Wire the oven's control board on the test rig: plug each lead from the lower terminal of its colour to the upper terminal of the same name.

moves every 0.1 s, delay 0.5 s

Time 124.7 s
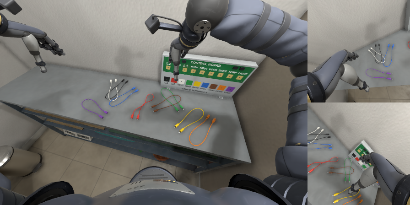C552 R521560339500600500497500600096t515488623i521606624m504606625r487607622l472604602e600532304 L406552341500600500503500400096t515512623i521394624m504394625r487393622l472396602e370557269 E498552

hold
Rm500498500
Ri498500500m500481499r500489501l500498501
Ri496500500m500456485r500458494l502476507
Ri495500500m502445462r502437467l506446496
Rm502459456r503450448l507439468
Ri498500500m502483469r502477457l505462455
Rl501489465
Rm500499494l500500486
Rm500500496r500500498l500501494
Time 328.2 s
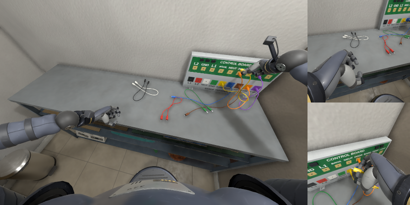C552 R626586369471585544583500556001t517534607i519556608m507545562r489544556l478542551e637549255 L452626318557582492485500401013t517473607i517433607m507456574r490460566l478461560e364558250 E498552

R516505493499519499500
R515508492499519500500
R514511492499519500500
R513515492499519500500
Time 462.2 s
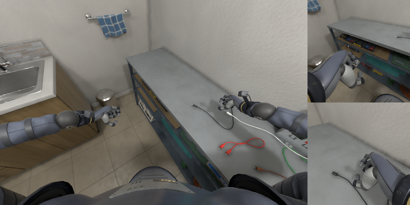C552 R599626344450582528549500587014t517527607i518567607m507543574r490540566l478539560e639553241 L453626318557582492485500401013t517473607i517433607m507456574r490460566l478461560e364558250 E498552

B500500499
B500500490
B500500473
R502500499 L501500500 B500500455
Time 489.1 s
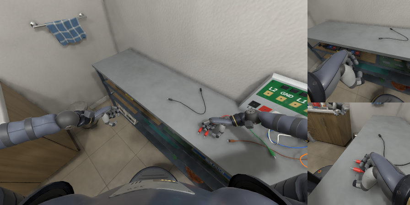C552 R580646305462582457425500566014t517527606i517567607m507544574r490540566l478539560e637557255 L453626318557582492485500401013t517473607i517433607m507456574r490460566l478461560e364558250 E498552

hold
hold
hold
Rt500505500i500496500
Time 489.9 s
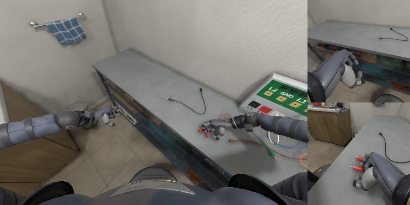C552 R581649304462582458425499566014t517527606i517568607m507544574r490540566l479539560e637558255 L453626318557582492485500401013t517473607i517433607m507456574r490460566l478461560e364558250 E498552

Rt500501500i500495500
Rt500502500i500495500
Rt500503500i500495500
Rt500499500i500499500
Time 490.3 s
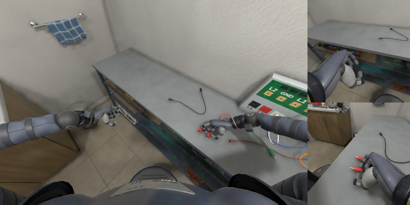C552 R581649304462583458425499566008t517531606i518564607m507544574r490540566l479539560e637558255 L453626318557582492485500401013t517473607i517433607m507456574r490460566l478461560e364558250 E498552

Rt501503498i501497498r500500499l500500499
Rt501506497i501494497m500500497r500500497l500500497
Rt501508496i502492496
Rm500500497r500500497
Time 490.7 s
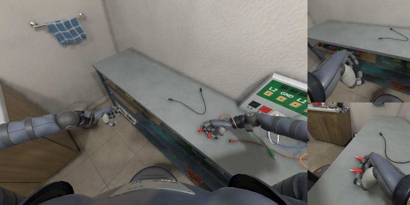C552 R581649304462583458425499566004t517533606i518559608m507544574r490540566l479539560e637558255 L453626318557582492485500401013t517473607i517433607m507456574r490460566l478461560e364558250 E498552

Rt500508497m500500497r500500497l500500498
Rm500500497l500500498
Ri500492496m500500497r500500497l500501498
Rt500508496m500500497r500500497l500501498
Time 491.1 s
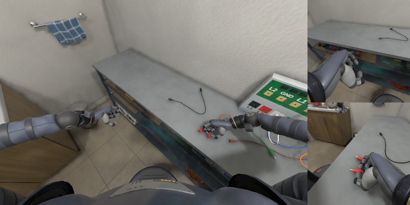C552 R581649304462583458425499566002t518534606i519558608m507544573r490540565l479540559e637558255 L453626318557582492485500401013t517473607i517433607m507456574r490460566l478461560e364558250 E498552

R501500499t501515491i502485491m500500497l500501498
R501499499t503524484i505477484r500501498l500501498
R501495499t504529479i507474478m500501498l500501498
R500491499t504529478i506473477m500501498r500501498l500501498
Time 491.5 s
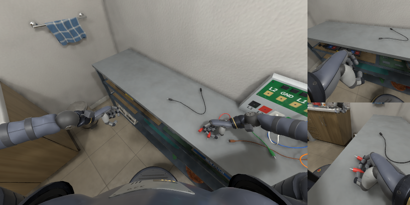C552 R581649304462582458425499566002t518534606i520558608m507544569r490540562l479540556e637558255 L453626318557582492485500401013t517473607i517433607m507456574r490460566l478461560e364558250 E498552

R500487500t503528479i506474478m500501498l500500498
R500484500t503525483i506476482m500501497r499501498l500501498
R500484500t502521487i505479486r499501498
R500486500t501517490i504483489m500501498l500501498
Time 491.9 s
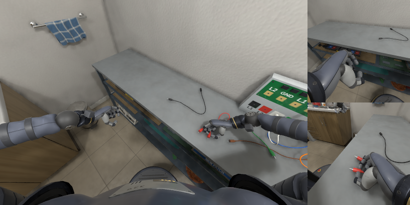C552 R581649303462582458425500566001t518534606i519558608m507544566r490540559l479541554e637558255 L453626318557582492485500401013t517473607i517433607m507456574r490460566l478461560e364558250 E498552

R500490500t501515491i503485490r500501499l500500499
Rm500499501r500502500
R500498500
hold
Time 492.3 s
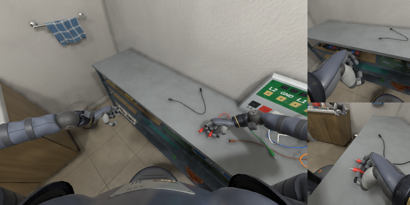C552 R581643303462582457425500566001t518535607i518558609m507545563r490541557l478542551e638556251 L453626318557582491485500401013t517473607i517433607m507456574r490460566l478461560e364558250 E498552

hold
hold
R502493501
R504486502
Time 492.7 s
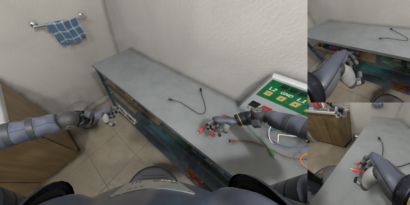C552 R581639303462582457425500566002t518535607i519558609m507546561r490543555l478543550e638555249 L453626318557582492485500401013t517473607i517433607m507456574r490460566l478461560e364558250 E498552

R508479504500504500500
R512476505500509500500
R515478505500514500500
R515481504500517500500
